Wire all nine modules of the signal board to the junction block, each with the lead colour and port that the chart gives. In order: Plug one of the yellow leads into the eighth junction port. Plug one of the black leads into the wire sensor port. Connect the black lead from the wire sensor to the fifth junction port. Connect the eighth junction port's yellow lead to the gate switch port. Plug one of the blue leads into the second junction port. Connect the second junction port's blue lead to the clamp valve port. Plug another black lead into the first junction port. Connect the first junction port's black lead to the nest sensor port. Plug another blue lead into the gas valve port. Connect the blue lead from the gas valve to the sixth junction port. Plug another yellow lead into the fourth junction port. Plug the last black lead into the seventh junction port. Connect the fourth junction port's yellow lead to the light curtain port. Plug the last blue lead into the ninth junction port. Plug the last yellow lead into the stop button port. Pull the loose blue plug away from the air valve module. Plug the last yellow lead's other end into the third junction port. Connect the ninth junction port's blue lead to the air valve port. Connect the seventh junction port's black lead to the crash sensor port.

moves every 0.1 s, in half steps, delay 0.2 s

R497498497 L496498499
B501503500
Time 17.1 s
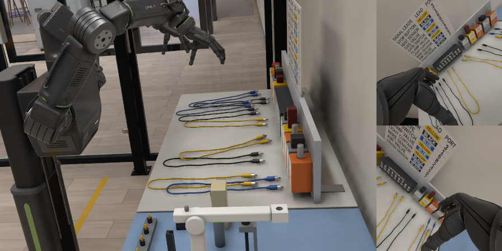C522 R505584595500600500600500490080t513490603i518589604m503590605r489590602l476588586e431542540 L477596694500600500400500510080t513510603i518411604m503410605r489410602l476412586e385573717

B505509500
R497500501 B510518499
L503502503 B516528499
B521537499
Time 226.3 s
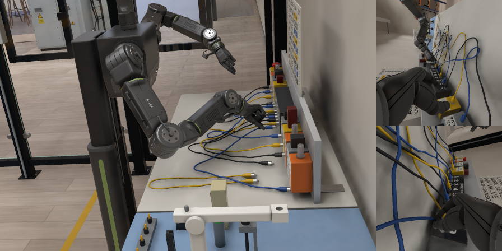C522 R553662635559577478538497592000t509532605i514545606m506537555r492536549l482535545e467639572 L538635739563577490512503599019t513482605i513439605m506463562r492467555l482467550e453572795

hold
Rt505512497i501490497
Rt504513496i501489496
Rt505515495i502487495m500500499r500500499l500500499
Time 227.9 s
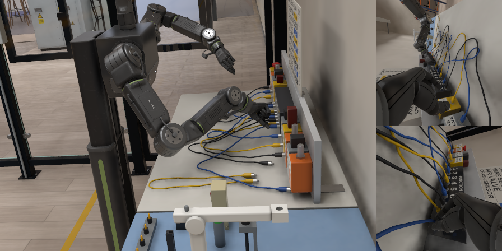C522 R558662636556578471549497587000t509528606i514540605m506537553r492536547l481535543e470643580 L538635740564576490512503599019t513482605i513439605m506463562r492467555l482467550e454572795

R499500488500460498500t504528492i502488494
R495500489500454500500
R493500489500452500500
R493500491500456500500
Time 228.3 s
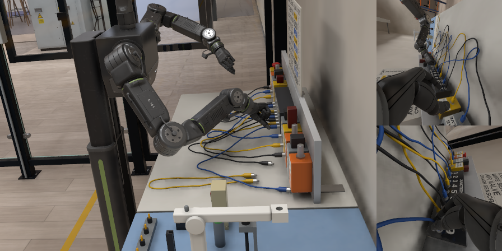C522 R558662636560577478538497593000t510527607i515540604m506537553r492536547l481535543e470640576 L538635740564576490512503599019t513482605i513439605m506463562r492467555l482467550e454572795

R495498492500470498500
R495498494502484500500
R498498498502492500500
hold
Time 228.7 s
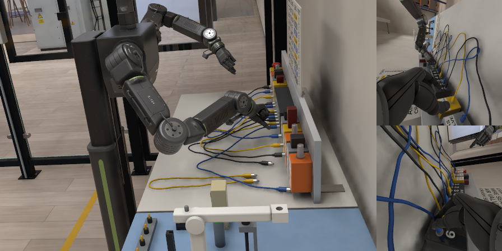C522 R557662635563577492515498599000t510530606i514543606m506537553r492536547l481535543e471634569 L538635739563577490512503599019t513482605i513439605m506463562r492467555l482467550e454572795

hold
hold
Ri503482492
R494498501t504520494i503486494m500500501r500499501
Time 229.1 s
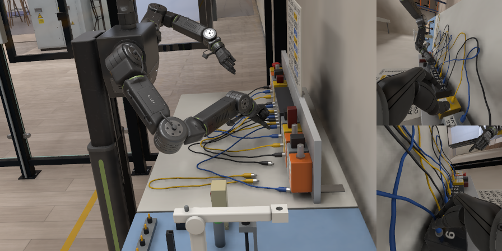C522 R557662635563577495512497599000t510531606i514544606m506537553r492536547l481535543e471634569 L538635739563577490512503599019t513482605i513439605m506463562r492467555l482467550e454572795

R490498501t503506498i500499499m500499504r500500503l500500502e499496494
R486496502t502490499i499513500m500498507r500498506l501499505
R480488500500500500500t503486498i499519500m500500505r500498507l501498506
R467466492t502485497i499517499m500501504
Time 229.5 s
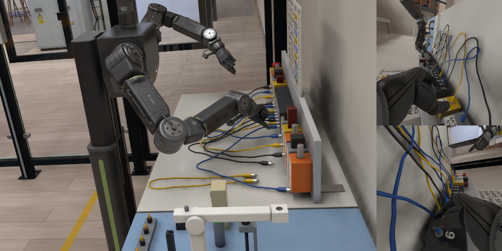C522 R557662635563577495512497599000t510531606i514545606m506537554r492536548l481535543e471634568 L538635739563577490512503599019t513482605i513439605m506463562r492467555l482467550e454572795

R457448477t501492498i500509499m500501503r500499503
R452444445t500497500i500501500l500500501
R448450413r500500501l500500501
R447456389e428428412
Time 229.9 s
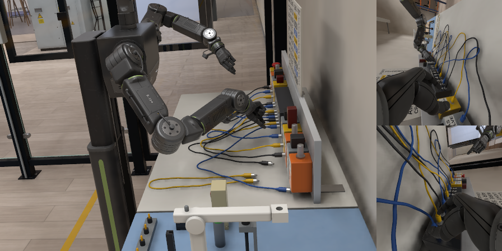C522 R553658634563577495512497599019t513517604i513562605m506537560r492534555l482533549e469632565 L538635740563577490512503599019t513482605i513439605m506463562r492467555l482467550e453572795

R444460379t500501500e419414410
R446460375
R444460376
R446460375
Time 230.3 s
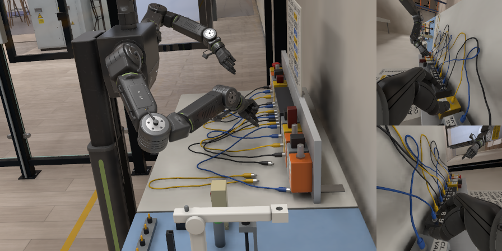C522 R545650619564577495512497599019t513517605i513561606m506537562r492534555l482533550e458622552 L538635739563577490512503599019t513482605i513439605m506463562r492467555l482467550e454572795

R446460375
R446460375
R446460375
R448460375
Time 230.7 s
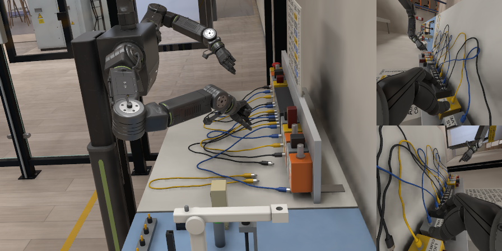C522 R536644599563577495511497599019t513518604i513561606m506537562r492534555l482533550e444604541 L538635739563577490512503599019t513482605i513439605m506463562r492467555l482467550e454572795

R450460375
R449458373
R447456373500502498500
R445456371
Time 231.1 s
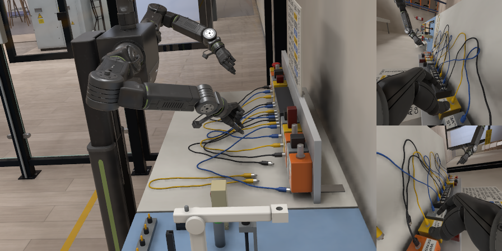C522 R527638580563578495511497599019t513518604i513561606m506537562r492534555l482533550e432580538 L538635739563577490512503599019t513482605i513439605m506463562r492467555l482467550e454572795

R446458375e447460516
R451462385
R457468400
R470478433
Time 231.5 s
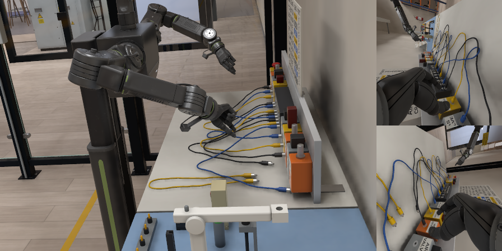C522 R519631560564577495511497599019t513518604i513561606m506537562r492534555l482533550e423567541 L538635739563577490512503599019t513482605i513439605m506463562r492467555l482467550e454572795

R484488464
hold
hold
hold
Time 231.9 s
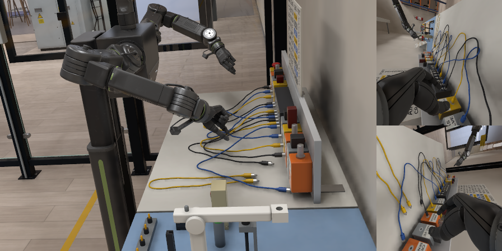C522 R513627547564577495512497599019t513518604i513561606m506537562r492534555l482533550e419565542 L538635739563577490512503599019t513482605i513439605m506463562r492467555l482467550e454572795

B500499500
B500492500
B499479500
B498464499
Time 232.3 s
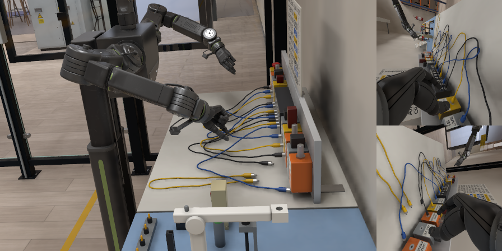C522 R513627546564577495512497599019t513518604i513561606m506537562r492534555l482533550e419565542 L538635739563577490512503599019t513482605i513439605m506463562r492467555l482467550e454572795

B498453499
B498447499
B498448499
B498454499
